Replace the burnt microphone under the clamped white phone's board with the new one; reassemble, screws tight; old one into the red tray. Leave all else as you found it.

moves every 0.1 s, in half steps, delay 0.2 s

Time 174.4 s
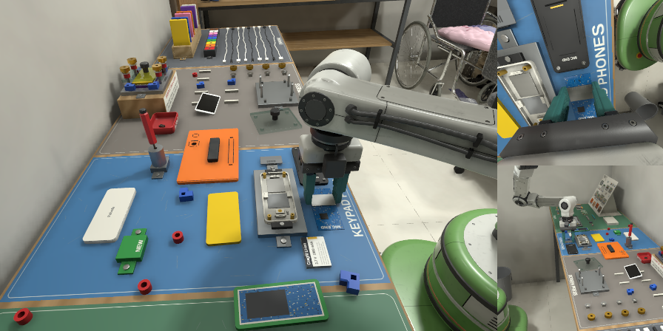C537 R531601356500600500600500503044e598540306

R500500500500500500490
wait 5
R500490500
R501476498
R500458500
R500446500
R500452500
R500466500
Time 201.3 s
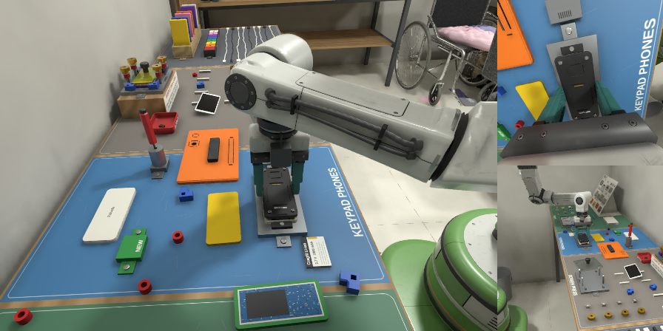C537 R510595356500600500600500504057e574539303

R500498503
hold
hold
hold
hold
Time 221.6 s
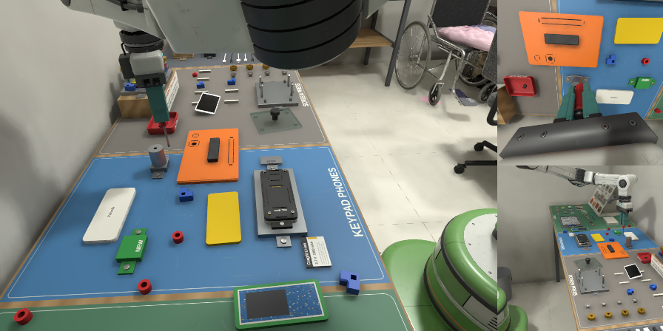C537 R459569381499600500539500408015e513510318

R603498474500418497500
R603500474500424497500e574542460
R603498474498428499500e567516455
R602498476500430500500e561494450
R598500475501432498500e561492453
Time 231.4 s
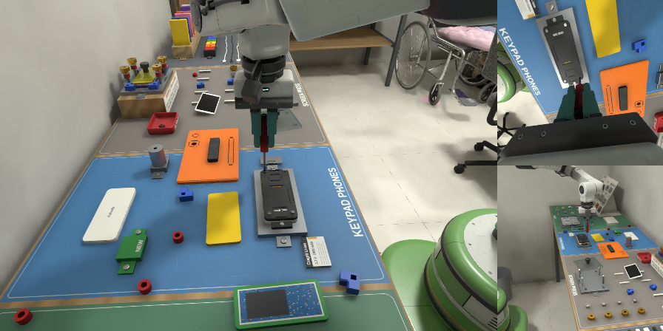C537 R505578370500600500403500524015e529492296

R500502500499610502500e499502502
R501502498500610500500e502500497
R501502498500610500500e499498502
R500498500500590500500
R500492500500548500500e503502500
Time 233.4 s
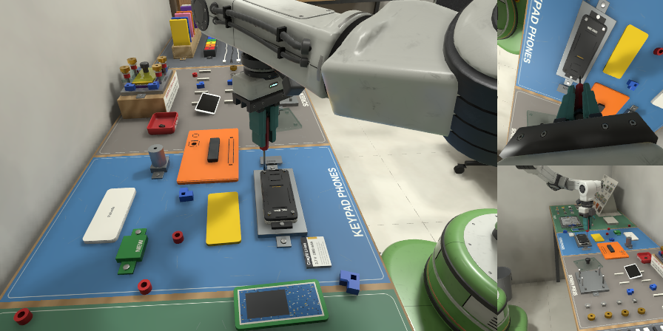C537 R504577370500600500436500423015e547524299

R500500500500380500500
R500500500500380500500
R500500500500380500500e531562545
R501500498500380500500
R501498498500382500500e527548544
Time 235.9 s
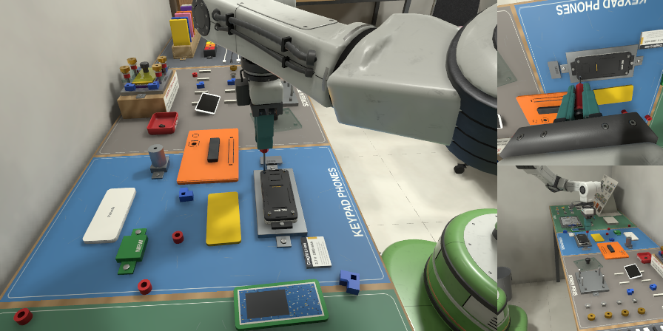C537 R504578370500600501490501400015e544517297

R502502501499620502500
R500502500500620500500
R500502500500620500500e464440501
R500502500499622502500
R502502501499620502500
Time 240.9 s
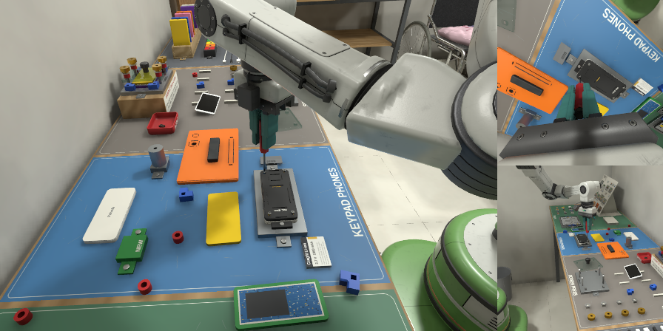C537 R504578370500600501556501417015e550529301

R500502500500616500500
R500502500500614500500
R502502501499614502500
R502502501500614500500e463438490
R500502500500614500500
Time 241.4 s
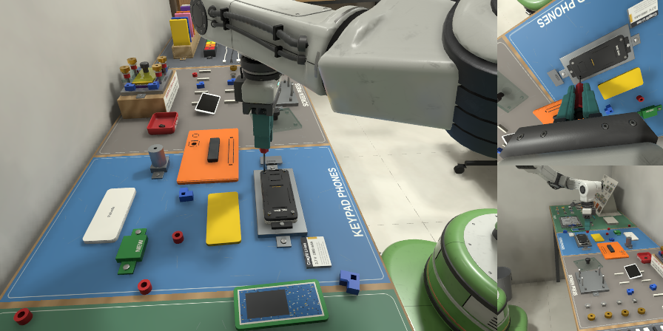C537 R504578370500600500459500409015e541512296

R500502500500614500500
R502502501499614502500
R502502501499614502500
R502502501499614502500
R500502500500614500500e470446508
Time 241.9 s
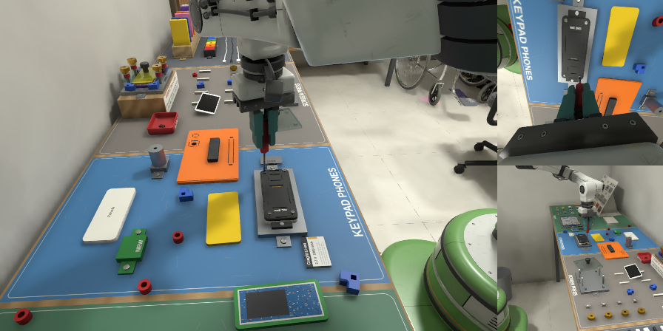C537 R505578370500600500401500488015e533498295

R500502500500612500500e474456508
R500502500500612500500e490484503
R500502500500614500500e496496502
R501502498500610500500e501500498
R501502498500590500500
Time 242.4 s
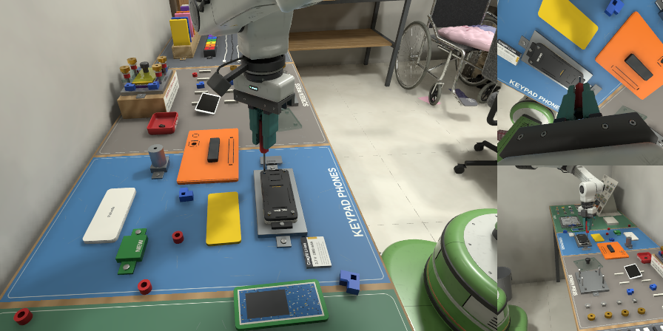C537 R505578370500600500437500578015e528490296

R501502498500566500500e504506498
R500502500500546500500e510518497
R500502500500532500500
R500502500500518500500
hold
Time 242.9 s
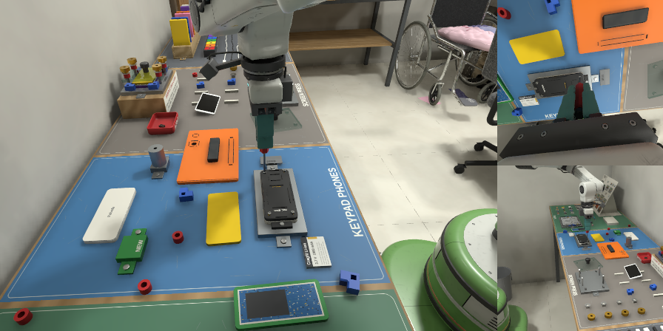C537 R505578370500600500498500600015e529491296

hold
R500500500500496500500
R500498500500490500500
R500492500499490502500
R502484501499488502500
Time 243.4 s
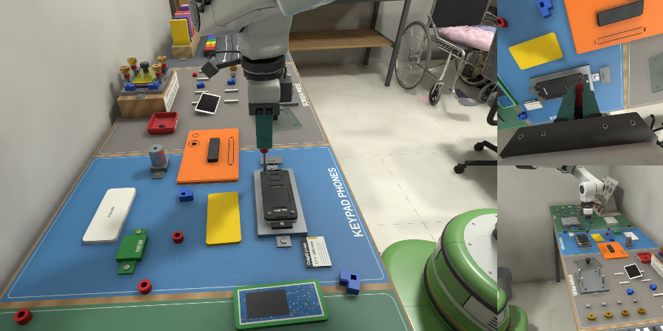C537 R505578370500600500499500600015e529491296

R502486501500452500500
R503490500500410500500
R504496501500390500500
R504498501500386500500
R506498502500384500500
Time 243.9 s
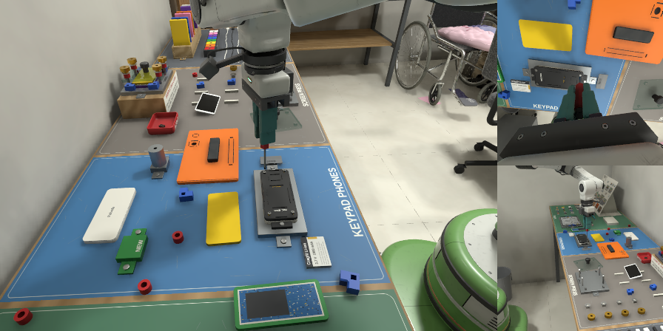C537 R505575370500600500447500585015e533496295

R507498500500384500500
R512498501500386500500
R512498501500386500500
R512498501500384500500
R512498501500384500500
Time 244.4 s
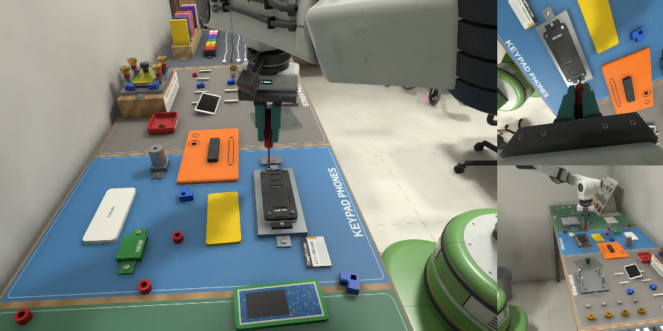C537 R507575370500600500400500498015e542511295

R512498501498386499500
R512498501498386499500
R513498499500386500500
R513498499500388500500e535550520
R512498501500390500500e517520507
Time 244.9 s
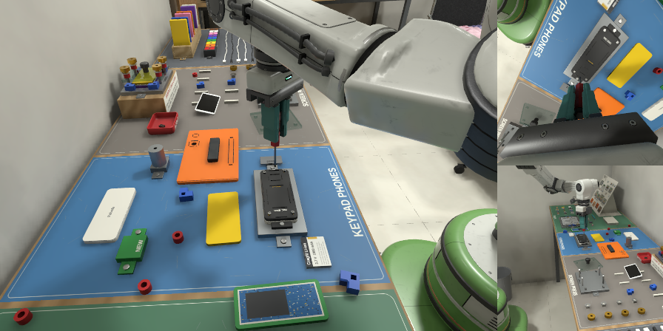C537 R510574370500600500452500413015e552528300

R512498501500392500500e509506501
R510498500500392500500e507502498
R510498500500390500500e502496497
R508498499500390500500e499490494
R507498500500390500500e499488492
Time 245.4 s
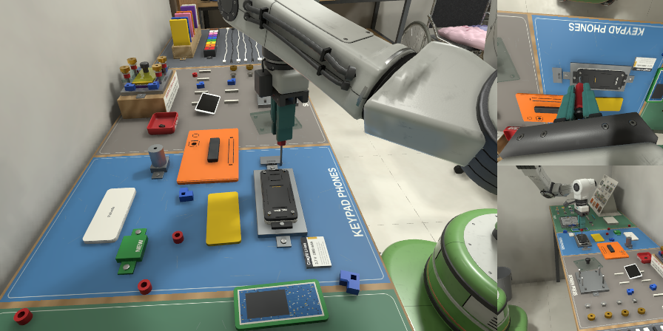C537 R513574370500600500546500411015e555531300

R507498500501390498500e496488492
R504498501501390498500e496486492
R503498500500414500500e496490495
R500498500500456500500e495488494
hold
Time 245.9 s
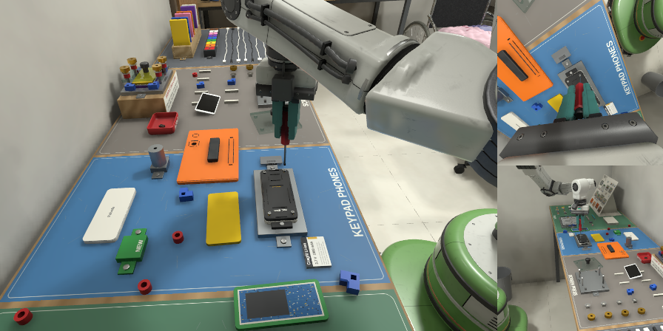C537 R515574370500600500599500485015e555528299

R500500500
hold
hold
hold
R500502500499538502500e484472488
R500504500499578502500
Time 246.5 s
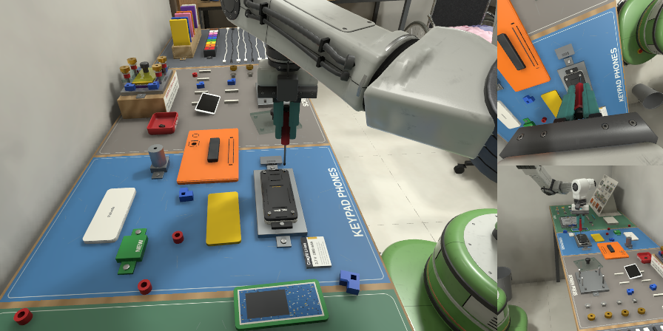C537 R515574370500600500599500490015e554527298

R500504500500598500500
R500506500501598498500e467442481
R500506500501598498500
R500506500500592500500
R500504500500560500500
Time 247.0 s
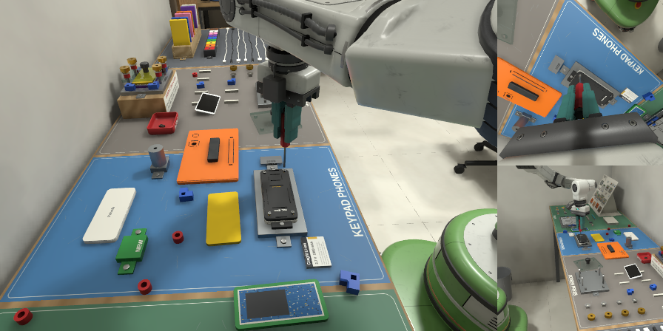C537 R514575370500600500562500421015e546513294

R500506500
R500506500
R502504501
R500504500
R500504500
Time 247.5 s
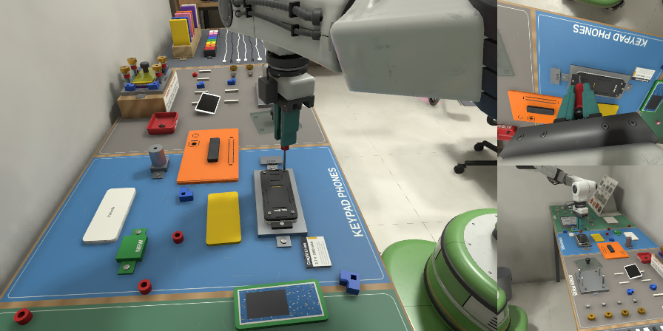C537 R514577370500600500539500408015e544510293

hold
hold
R500502500500550500500
R500502500500598500500e462442497
R500502500500622500500
R502502501500624500500
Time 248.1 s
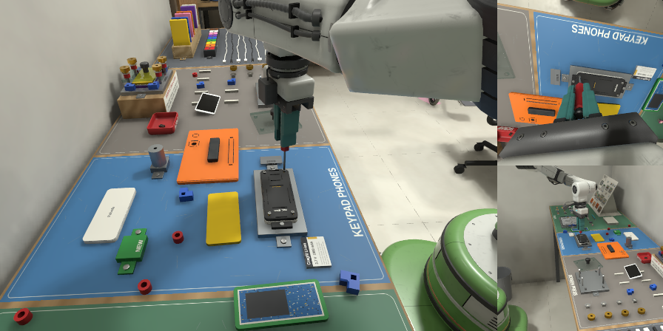C537 R514577370500600500517500401015e540504293

R502502501500624500500e456436510
R502502501500622500500
R502502501500618500500e477468508
R500502500499614502500e496498502
R500502500500612500500e504512501
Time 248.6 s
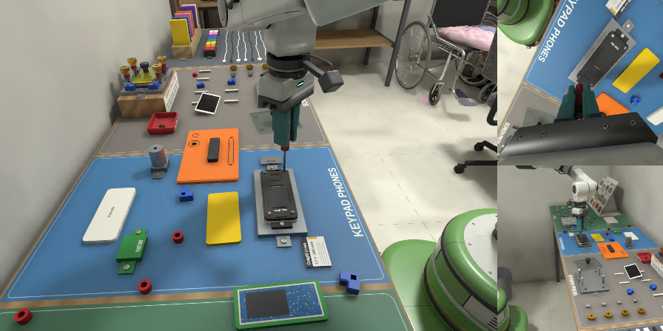C537 R514577370500600500420500440015e531490294

R500502500500612500500e500504503
R500502500500612500500e503506500
R500502500500612500500e500502500
R500502500500612500500e500498497
R500502500500612500500e501502498
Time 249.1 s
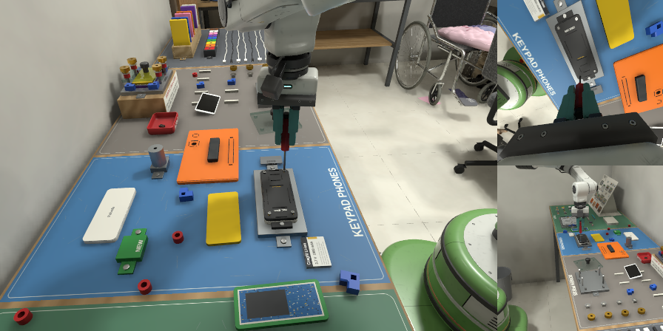C537 R515577370500600500407500536015e531491294

R500502500500612500500e500498497
R501502498500612500500e501500498
R501502498502612501500e508508499
R500502500500612500500e505508496
R500502500500612500500e500500500
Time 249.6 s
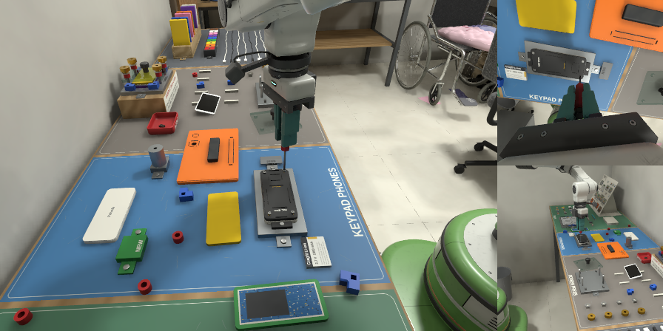C537 R515577370500600500481500598015e532490294

R500502500500612500500e497496500
R500502500500612500500e497496500
R500498500500584500500e501500498
R500492500500540500500
R500488500500480500500
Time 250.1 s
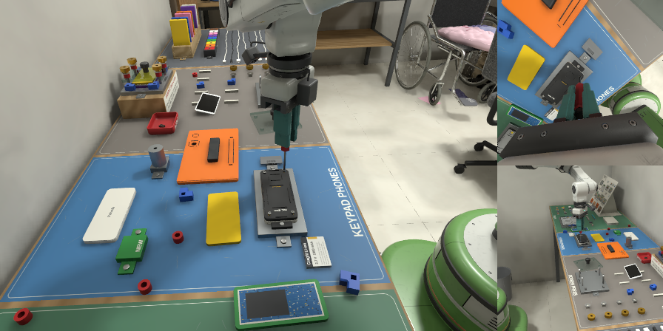C537 R515577370500600500572500570015e531490294

R500492500500424500500
R502498501500392500500
R502500501500382500500e542568494
R500500500500380500500
R500500500500380500500
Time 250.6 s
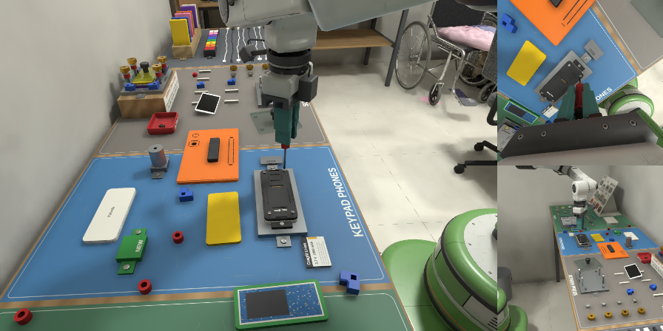C537 R515576370500600500532500595015e537499293

R499500502500380500500
R500500503500380500500
R500500500500382500500e541572518
R500500500498382499500
R500500500498380499500
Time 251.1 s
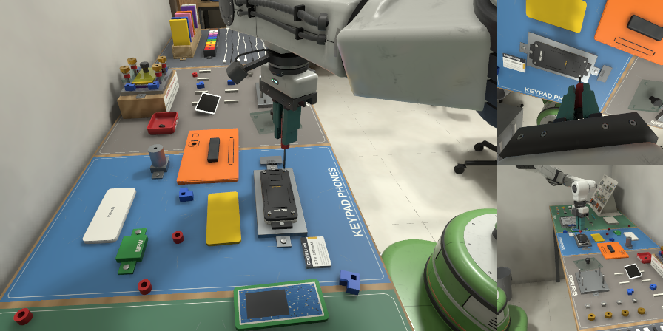C537 R515576370500600501431500573015e549517294

R500500500497380500500
R500500500499380502500e546574539
R500500500500380500500
R500500500500384500500
R499500502500388500500
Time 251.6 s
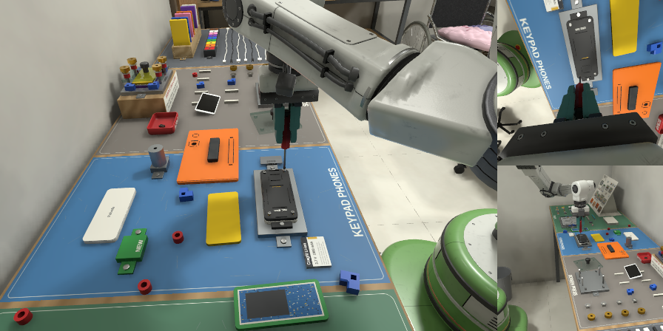C537 R515576370500600500404500474015e560536303

R500500500500390500500e522538534
R500498500500392500500e506512512
R500500500498392499500e500502503
R500500500500392500500e502504504
R500500500500392500500e501500498
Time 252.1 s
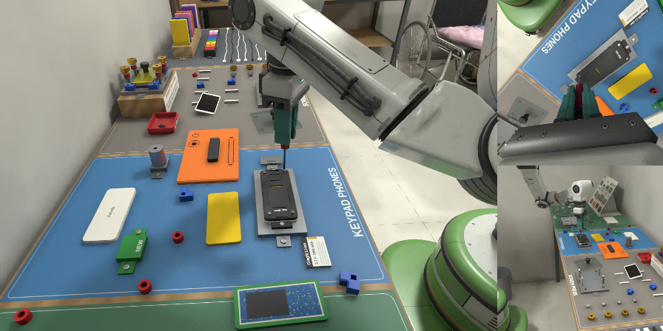C537 R514576370500600500471500404015e565545310

R500498500500392500500e499496494
R500500500500394500500e499494494
R500504500500426500500e500496493
R500508500500468500500e498492489
R502506501e500494490
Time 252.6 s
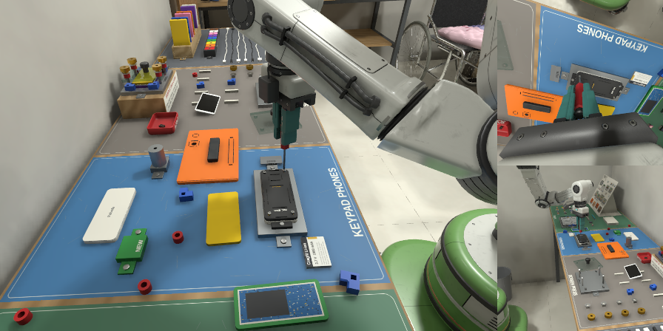C537 R514576370500600500561500421015e565544310

R500504500e502496494
Re501500498
hold
hold
R500502500500546500500
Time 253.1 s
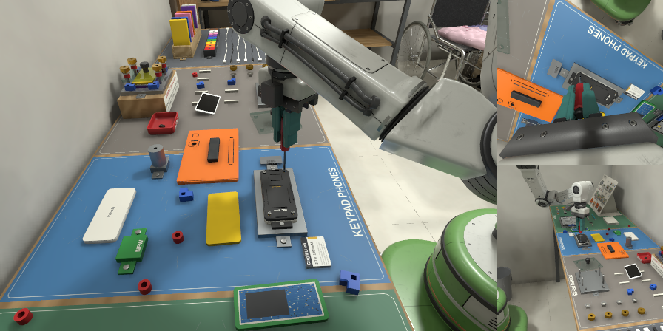C537 R514577370500600500566500425015e565543309

R500502500500592500500
R500502500500612500500
R500502500500614500500
R500502500500614500500
R500502500500616500500
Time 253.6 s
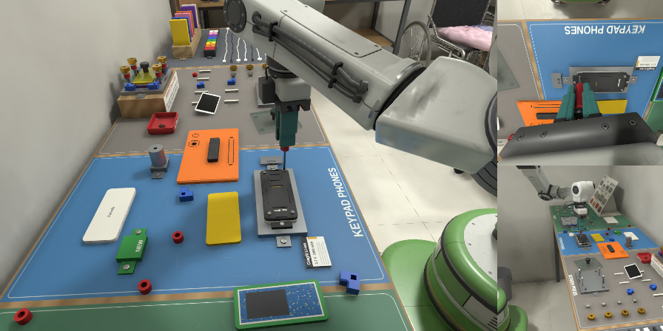C537 R514577370500600500501500400015e557531300

R500502500500616500500
R500502500499616502500
R502502501499614502500
R502502501499614502500
R500502500500616500500
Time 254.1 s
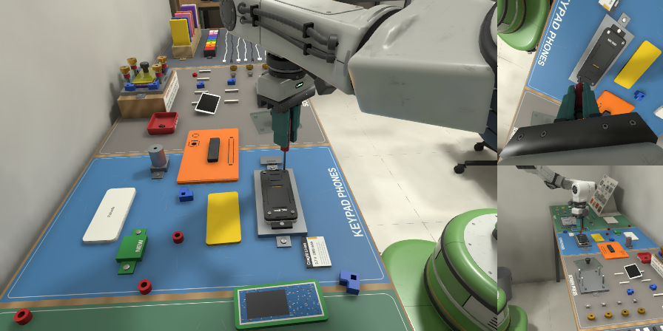C537 R515577370500600500415500447015e546513294

R500502500500616500500
R500502500500614500500
R500502500499614502500e453434510
R500502500499614502500
R500502500500614500500e471458509
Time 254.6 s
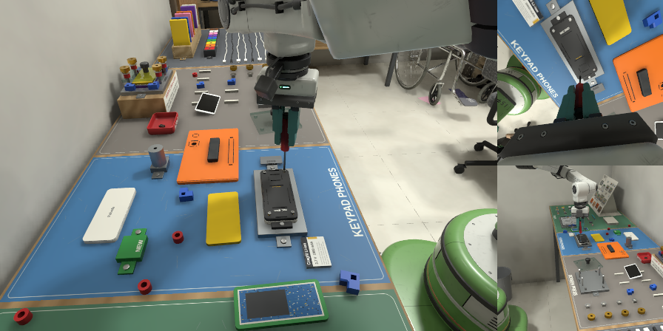C537 R515577370500600500411500546015e535496293

R500502500500614500500e482476507
R500500500500606500500e500498497
R500496500500568500500e508506493
R500490500500520500500
R500490500500458500500
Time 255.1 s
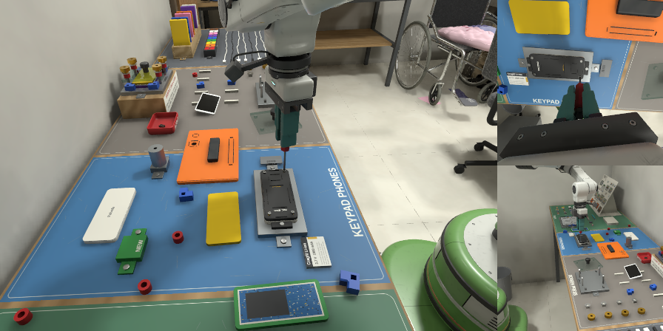C537 R515577370500600500480500598015e532491294

R500496500500408500500
R502500501500384500500
R502500501499380502500
R500498500499380502500
R499500502500382500500
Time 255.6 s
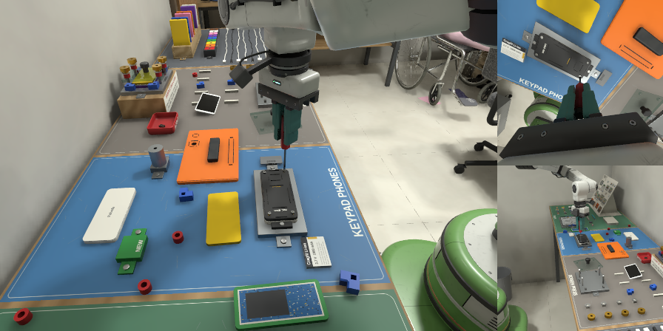C537 R515576370500600500419500559015e539502293

R500500500500384500500e530550507
R500500500500388500500
R500500500500388500500
R498500499500384500500
R500500500500382500500
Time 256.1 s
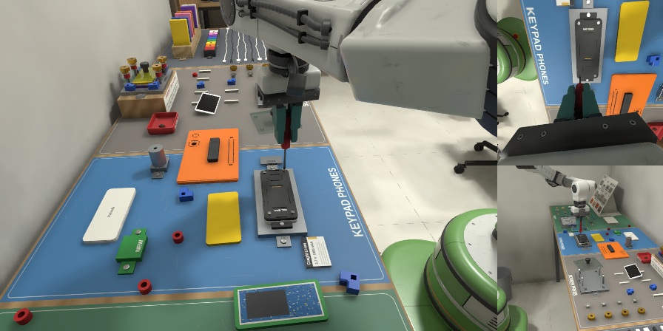C537 R515576370500600500408500460015e548517294

R500500500500380500500
R500500500500380500500
R500500500498380499500
R500500500500380500500
R500500500500382500500
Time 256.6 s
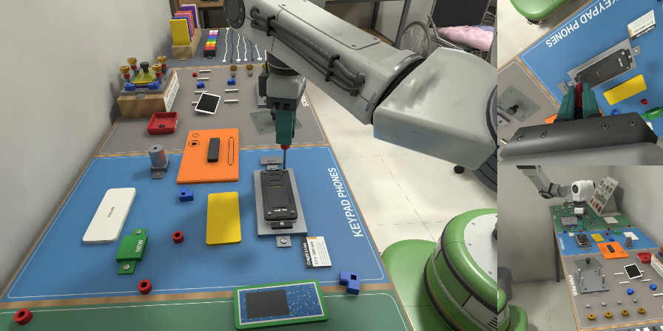C537 R514576370500600500492500400015e560536303

R500498500500384500500e526542536
R500498500500388500500e514526525
R501500498500388500500e509516514
R502500501500386500500e506508509
R502500501500382500500e502500501
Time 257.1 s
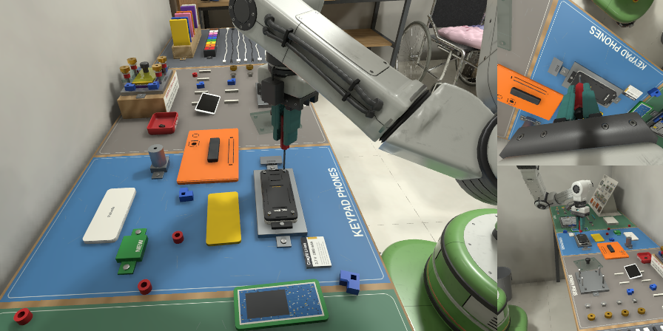C537 R514576370500600500582500443015e567547312

R502500501500380500500e500498500
R500502500500410500500e499496494
R500508500500458500500e498490489
Re498490489
R500504500500498500500
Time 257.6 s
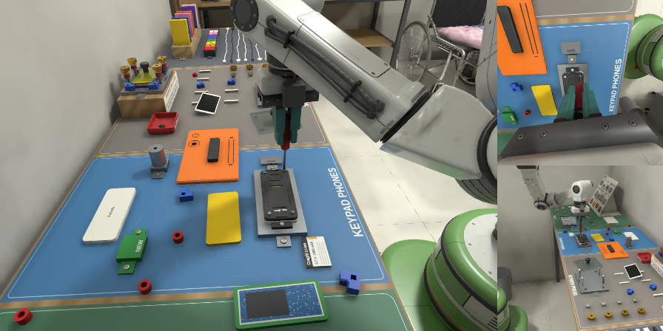C537 R515577370500600500598500522015e567546312

hold
hold
R500502500500546500500
R500502500500592500500
R500502500500614500500e457430444
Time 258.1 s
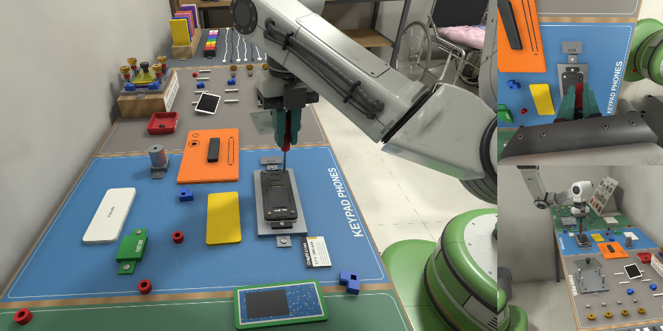C537 R515578370500600500599500512015e565544309

R500502500500616500500
R500502500500616500500
R500502500500614500500
R499502502500614500500e450428471
R499502502500616500500
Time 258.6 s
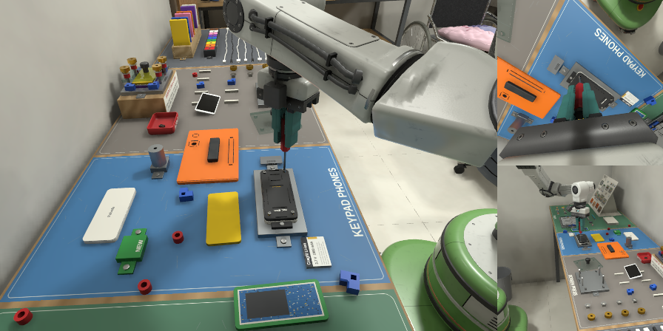C537 R515578370500600501562501422015e555526298

R499502502499616502500
R500502500499616502500
R500502500499614502500
R500502500500614500500
R500502500500614500500e454432501
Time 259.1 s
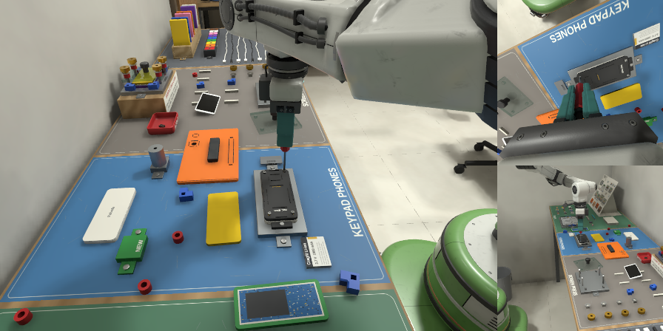C537 R514578370500600500465500406015e543509293

R500502500499616502500
R502502501499614502500
R500502500500614500500
R500502500500614500500e477466508
R500500500500606500500e485480507
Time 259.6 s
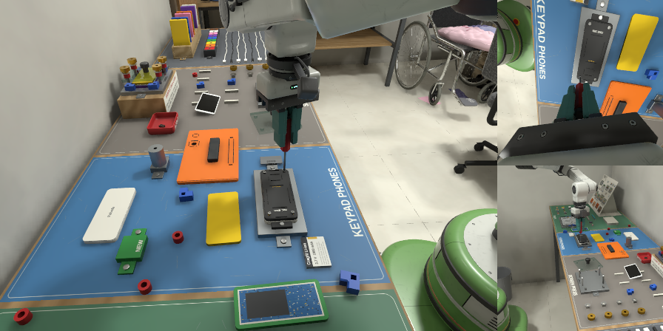C537 R515578370500600500402500481015e532492294

R500496500499568502500e493490502
R500490500500520500500e508506496
R500490500500460500500
R500496500500414500500
R500498500500394500500
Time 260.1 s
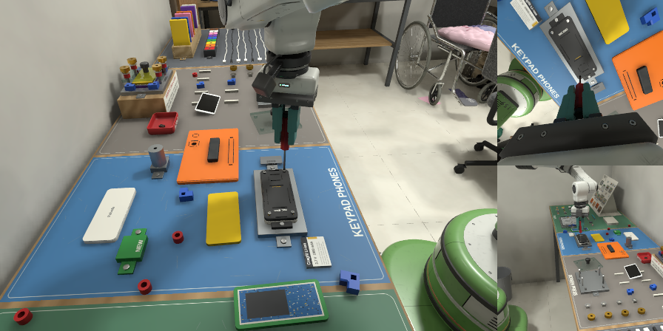C537 R515576370500600500402500520015e533492294

R500500500500390500500
R500500500500390500500
R500500500500390500500
R500500500500390500500
R500500500498390499500
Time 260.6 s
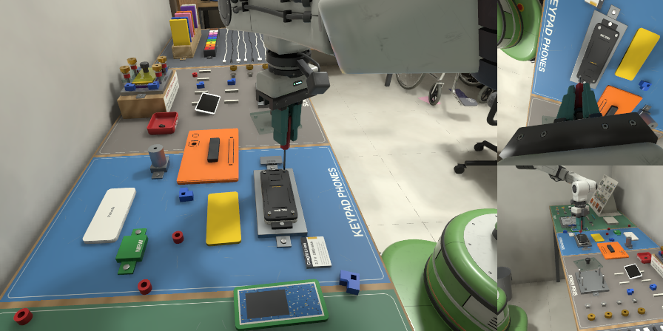C537 R514576370500600501429500430015e543508293

R500500500498390499500e534560515
R500500500500390500500
R500500500500390500500
R500500500500390500500e523538517
R500500500500390500500e509516509
